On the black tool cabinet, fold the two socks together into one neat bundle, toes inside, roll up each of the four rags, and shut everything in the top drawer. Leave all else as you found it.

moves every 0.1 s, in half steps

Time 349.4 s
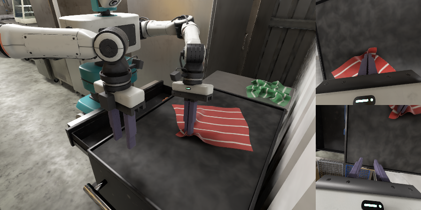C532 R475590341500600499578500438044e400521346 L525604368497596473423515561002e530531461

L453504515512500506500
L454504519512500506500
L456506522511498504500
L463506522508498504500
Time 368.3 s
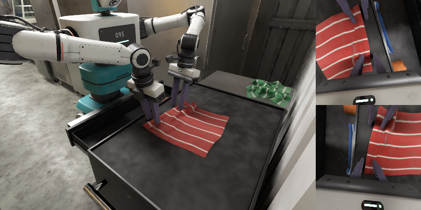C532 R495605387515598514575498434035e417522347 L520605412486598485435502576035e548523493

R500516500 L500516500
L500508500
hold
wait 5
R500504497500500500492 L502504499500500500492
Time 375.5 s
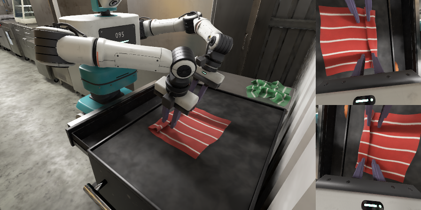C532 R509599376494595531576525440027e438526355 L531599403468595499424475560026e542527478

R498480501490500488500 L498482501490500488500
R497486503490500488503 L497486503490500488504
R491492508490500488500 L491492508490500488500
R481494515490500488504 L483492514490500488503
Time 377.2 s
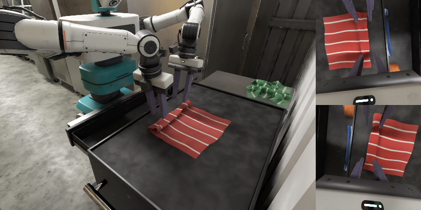C532 R500595383514598515578498438037e420518349 L522595410489598483421502562039e546516494

R497520500500506500500 L506520498e500502497
R496524501499508498500 L504522499500504500500
R497524503500508497500 L503526500
R500524500500506500500e499502498 L503526500499502498500
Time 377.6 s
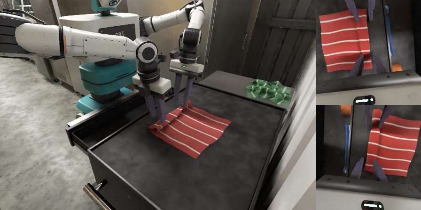C532 R499600383515598514575498434037e420520349 L523600410488598483423502564036e546517493

R500526500500504500500e503502500 L503528500499502498500
R500524500 L500526500
R499520498 L500522500
R499516498 L500516500
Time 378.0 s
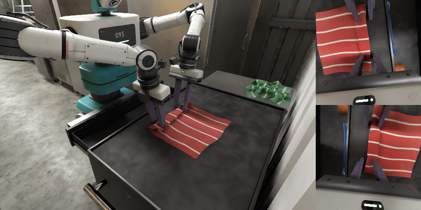C532 R499605383515598513574498433037e421521349 L523606410489598483424503564036e547520492

R500510500
L501508502
hold
L501508502501500502500
hold
L501506502
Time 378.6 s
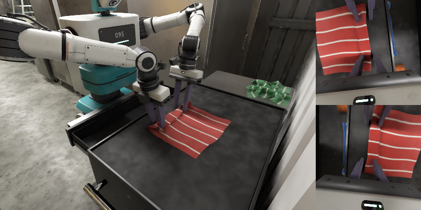C532 R499606383516598513574497433037e421521349 L523606410489598482424503564036e547520492

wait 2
R500504500500500500491 L501504502501500502491
R503504497 L504504499
R506502495501500502483 L507506497501500502483
R508504494 L508504494
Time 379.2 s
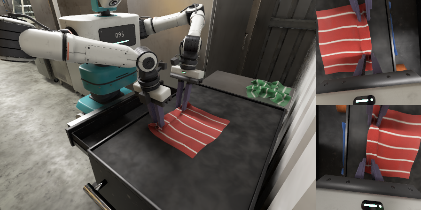C532 R500606382516598513574497432020e421521349 L524606409488598482424503565020e547521492

R508504494500500500490 L506506495502500499490
R507504492 L508506494
R507504492500500500495 L509504495500500500495
R508504494501500502495 L509506495501500502495
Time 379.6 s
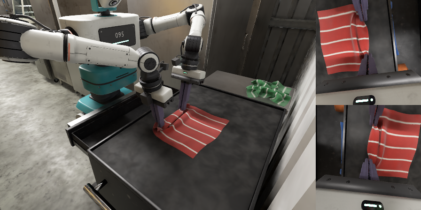C532 R502606381516598513574497432003e422522349 L525606408489598482424503565003e547521491

R508504494 L509506495
hold
L502506499
hold
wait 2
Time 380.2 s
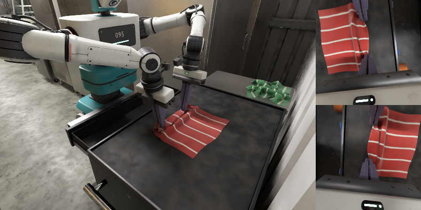C532 R502606380516598514574498432003e422522349 L526606407489598483424502564003e546521491

R496502501500496500500 L494502505
R489498506501494502500 L485498510501498502500
R482494512503492503500 L475494517503496503500
R474492518503492503500 L469490522503496503500
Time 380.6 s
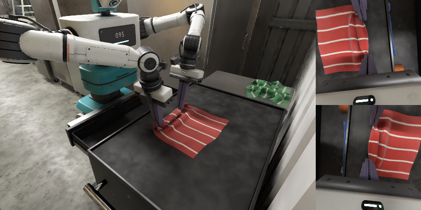C532 R499605382514598515577499436003e421522349 L522605410488598484422501563002e547520492

R466492525504494505500 L464488529504496505500
R461492529506496508500 L458492534506498508500
R459494533508498509500 L456494535508500509500
R459494533509500511500 L461494531509500511500
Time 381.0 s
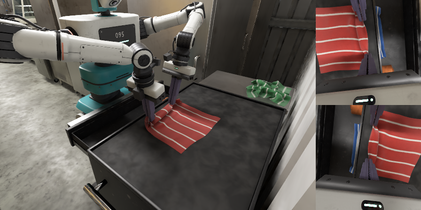C532 R491603389508598520578506438003e418522348 L513603417482598488422494562002e547519495

R472492523513500516500 L475492520513500516500
R489490509515500519500 L489492509515500519500
R498488501518500522500 L498488501518500522500
R502486499519500523500e539502510 L500484500520500525500
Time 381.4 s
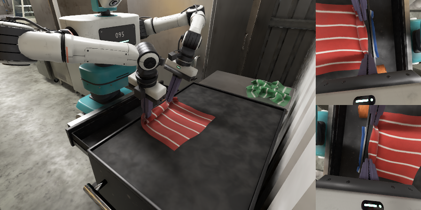C532 R488601391494595531576525440003e421523348 L511600419468595499424475560002e547522493

R502486499520500525500e543504512 L500486500520500525500
R502488499520500525500e544518511 L503488497519500523500
R506494498519500523500e548524512 L506494495519500523500
R511500491519500523500 L509500492519500523500
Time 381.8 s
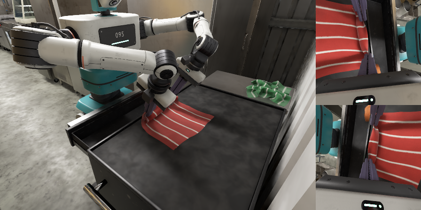C532 R489598390476586545569547445003e430526351 L512598418451586512431453555002e546528486

R517506486519500523500 L517506486519500523500
R522508482518500522500 L521508481518500522500
R522510482513500516500 L521510481514500517500
R522512482505500509495 L522510482508500509500
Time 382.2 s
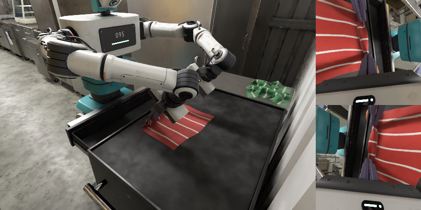C532 R494600386465576555561563452003e443534356 L516600415438575522440436548002e540537473

R520512484 L520512484
R520514484 L520514484500500497500
R517514486499500498500 L517514486
R512510490 L512512490
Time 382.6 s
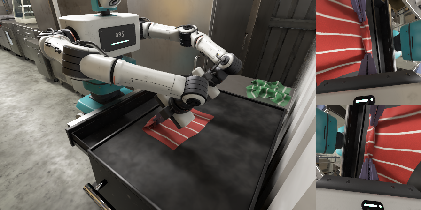C532 R498603384464576555561563452002e449537361 L520602412438575522440436548002e535541466

R505506493 L509506495499500498500
hold
hold
L500502500
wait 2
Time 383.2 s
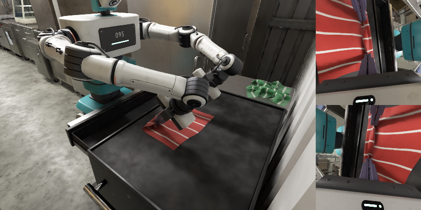C532 R498603383465576554561563452002e450538361 L521603411439576522439437548002e535541465

R500502497499500498500 L503502495497502497500
R502502493497500497500 L506502488494506492500
R501502489495500494500 L509500482491508489500
R501502489494500492510 L511500481490508488505
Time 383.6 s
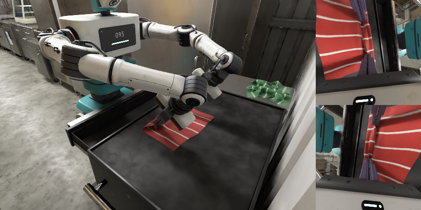C532 R499604381467579552563560450002e449537360 L522603408444580521438443554002e534540464

R502500490494500492505 L510500484490506488500
R507498492494500492513 L510498487488504489513
R509494492492500491500 L511496491490502490500
R509492492491500489516 L509492492492500491518
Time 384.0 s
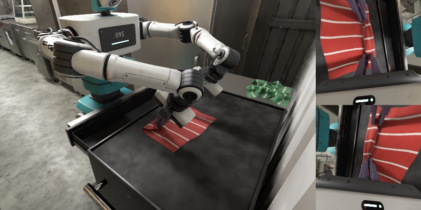C532 R500603379473583548567552447005e446534358 L525603406452586516435453560020e535536466

R509492492491500489500 L509492492492500491500
R511492491490500488517 L511492491490500490500
R514494489490500488500 L512494490490500490500
R516494487489500486500 L512494490490500490503e507474515
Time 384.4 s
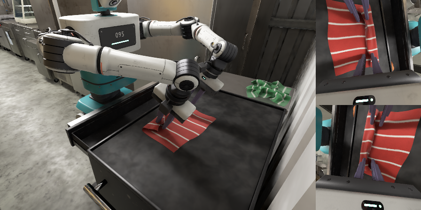C532 R503601377481589541571542443022e442531356 L527601404459590510432462563023e538533470

R512492490489500486500 L511490491490498488500e510472522
R508486494489500486505 L505486496490496488503e515474529
R504480499487500484500e468468489 L502482499488494489500
R503478500487500484503e467466491 L501480502488492489503
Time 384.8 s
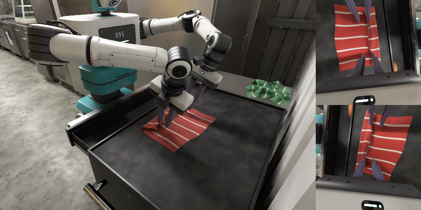C532 R504598376491594533575528440030e437525354 L528598403467594501427474563029e540526476

R500482500487500484500 L497482503490492488500
R496488501487500484503 L494486505490494488504
R489492506489500486500 L486490511489498486500
R483492514489500486504 L478492518489500486503
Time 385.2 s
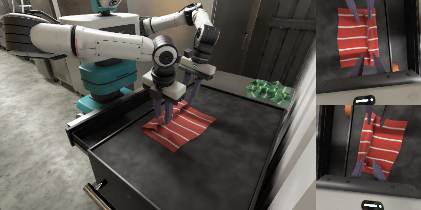C532 R503596377502597524578513438037e429520352 L526595405478597492422487562036e543520484

R473494521487500484500 L470494524489500486500
R467496526490500485500 L466496528489500486500
R469498525493500488500 L467498526488500489500
R477500519494500492500 L475500520492500493500
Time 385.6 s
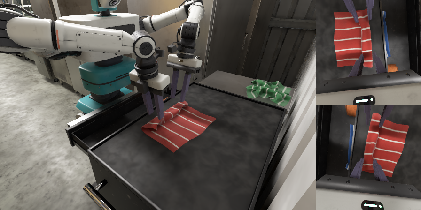C532 R496595382513598516578500438037e418517349 L519594410488598483422501562036e544513493

R488500510496500495500 L486500511497500497500
hold
hold
hold
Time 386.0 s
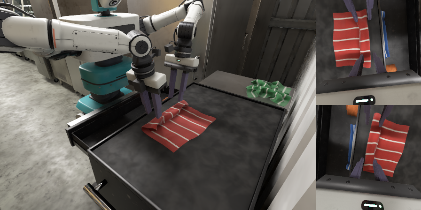C532 R495595383515598515578498438037e415517349 L518594411488598483422502562036e544512494

R500506503 L500506500500502500500
R498512504 L502514499500504500500
R495520504500502500500 L502520499500506500500e501504494
R497524503500504500500 L500524497499506498500
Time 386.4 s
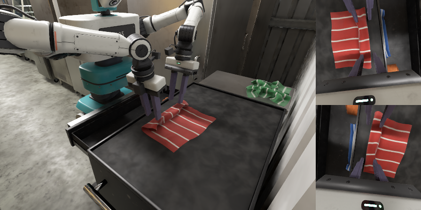C532 R495598384515598515578498437037e416517348 L518598411488598483424502565036e545513493

R498524504500504500500 L500526497499506498500
R498526504 L499528498500506500500
R498526501499502498500 L502528499500504500500
R500526500 L500526500
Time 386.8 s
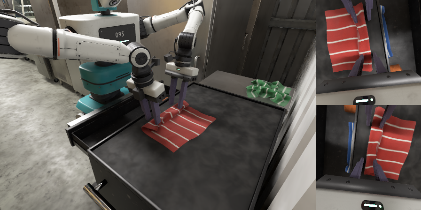C532 R495603384516598514576497436037e416519348 L518604411488598483426502567036e545516492

R500522500 L500520500
R500516500e507500502 L498518501
R500510500 L498516501
hold
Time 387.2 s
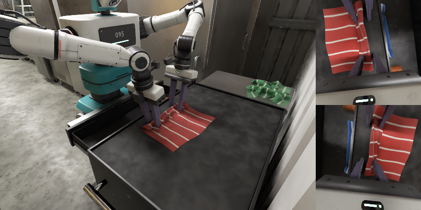C532 R495606384516598514576497436037e417520348 L518606411488598483426503567036e545517491

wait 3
R499502498 L500504500
hold
R500500500
R502500499501500502491 L502504499500500500492
R505500493 L503504497
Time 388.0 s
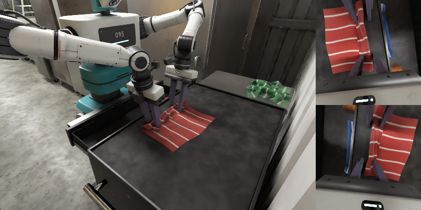C532 R495606384516598514576497436037e417520348 L518606410488598482426503567036e545517491

R507502492500500500483 L506504495501500502483
R508502494 L508504494
R508500494500500500490 L506504495501500502487
R508500494 L508504494
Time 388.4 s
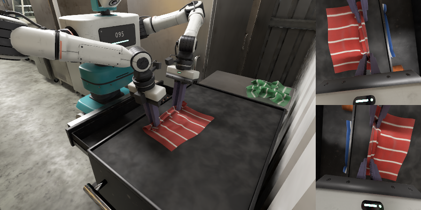C532 R496605383516598514576497436013e418520348 L519606409488598483426503567013e545518490

R507502492501500502494 L511506494500500500494
R507502492498500501494 L511504494500500500494
R507502492498500501495
R503502495500500500495 L506506501
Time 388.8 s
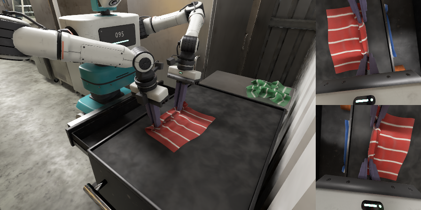C532 R498605382515598514576497436008e419520348 L520606408487598482426503567008e545519490

R502504499
hold
hold
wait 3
R494500505 L499502506503496500500
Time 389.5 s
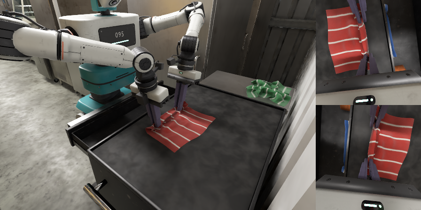C532 R498605382516598514576497436008e419520348 L520606408487598482426503567008e545519490

R486496511503498503500 L493498513503494500500
R478492520504496505500 L483492521504492502500
R472488525505496506500 L474486526505490503500
R464488532509498511500 L464486532512494511500
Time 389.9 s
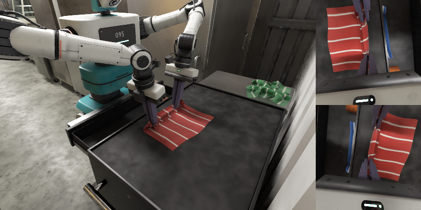C532 R493604386512598517578501437007e417520348 L517604412487598484422500563005e545516492

R459488533515498519500 L461488534518498519500
R469490525519498523500 L470490524519498521500
R483488514519500523500 L483488514519500523500
R492486506519500523500 L492486506519500523500
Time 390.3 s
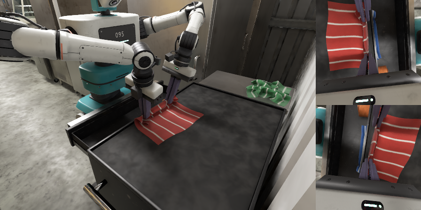C532 R487601391497596529576520439004e419521348 L510601417472596497423480561005e546519490

R497484503519500523500 L497484503519500523500
R500484500517500525500 L500484500519500523500
R500486500518500522500 L500486500519500523500
R500488500518500522500 L500490500519500523500
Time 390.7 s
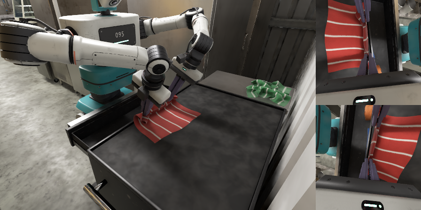C532 R486598391482590540572540443004e427524350 L510598417457590508428460557005e545525485

R502494499519500523500e543514515 L500494497518500522500
R507502492519500523500 L507500492518500522500
R512506486518500522500 L513506487519500521500
R515510480516500520500 L518510481518500519500
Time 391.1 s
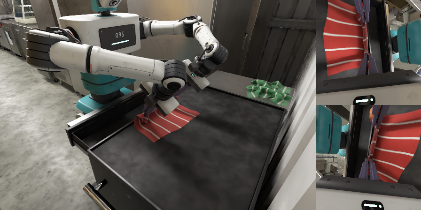C532 R488597390466577554562561451004e437529353 L511597416440577521438439549005e541533475

R518512478515500519500 L519514479515500519500
R519514479 L518514481509500511495
R518514481498500501500 L518512481500500500500
R515514480493500495500 L519512482495500491500
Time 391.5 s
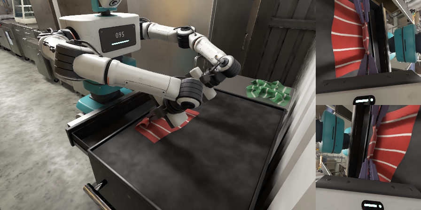C532 R492600385460570559556570455004e447536358 L515600411434570526444430545004e532542463

R516514482494500492500 L517516483495500491500
R515512483495500494500 L516514485495500494500
R511510488496500495500 L513510487496500495500
R506506495 L508506494
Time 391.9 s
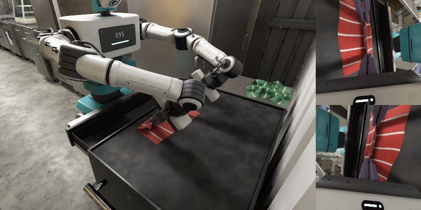C532 R495602382463574557559566453004e448537359 L518602408437574524441435547004e529543459

R503502497497500500500 L503502497499500498500
hold
L500500500
hold
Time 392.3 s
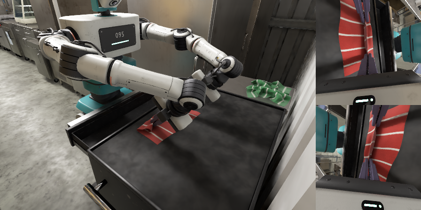C532 R495603381463575555559565452004e448537360 L519603408438575523440436547004e529543459

hold
hold
R500502497499500498500 L502500499499500498500
R502502496497500497500 L503502495497500497500
R503502495496500495500 L505502493495500494500
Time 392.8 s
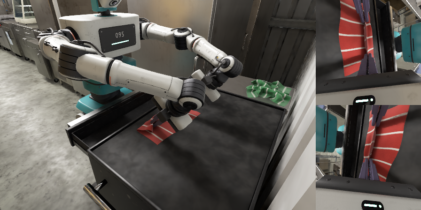C532 R496603381464576555560563451004e448537359 L519603407439576523439437548004e529542459

R505500493495498494510 L507500492495500494510
R505498493492500491505 L509498492494500492506
R507496492492500491514 L508498494492500491515
R507494492492500491500 L508494494491500489500
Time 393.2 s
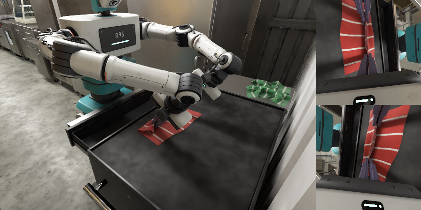C532 R497603379469580551564557449004e445534358 L521603406444580519436443551013e532539462

R511492494491500489517 L509492492491500489508
R512492493492500486500 L511492491491500489500
R512492490490500488500 L511492488490500488500e511472517
R514492489490500488500 L514492489490500488500e509470518
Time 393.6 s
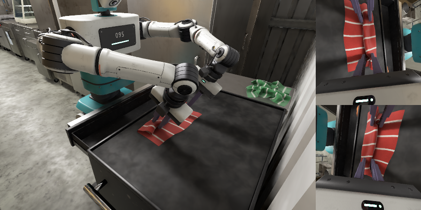C532 R499601378477586545569547445021e441530356 L523601404451586513431453555021e535534466

R514492489490500488503 L512492490490500488503
R511490491489500486500 L508490494489500486500
R506486495487500484503 L503486497487500484503
R505480496486500483500 L500480500485500484500
